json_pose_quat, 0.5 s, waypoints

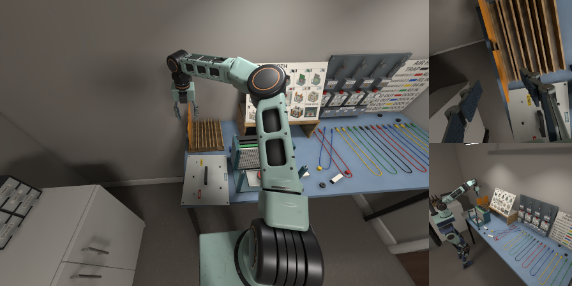R 637 218 218, 11 3 -99, 0 -100 -3, 72. Base. Head -5 49. Camera -2 129 728, 66 -5 -75, -8 -100 0
{"arm": {"position": [0.637, 0.218, 0.218], "rotation": [0.013, -0.998, 0.002, -0.054], "gripper": 0.072}, "base": [0.000, 0.000, 0.000], "head": [-0.079, 0.848]}

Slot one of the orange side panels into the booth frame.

{"arm": {"position": [0.635, 0.218, 0.179], "rotation": [0.012, -0.999, 0.002, -0.053], "gripper": 0.024}, "head": [-0.076, 0.846]}
